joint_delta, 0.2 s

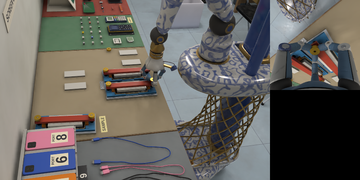R joints -15 27 -7 139 14 14 -29, 358 45 47, 0 0 -100, 91 41 0, 20, tips 0 -19 131, 16 9 132, -15 8 132. Torso joints 580. Base. Camera 686 1029 892, -18 -73 -66, -98 19 7

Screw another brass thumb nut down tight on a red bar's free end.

R441502437502607509693485t500505497i491495494m509496495
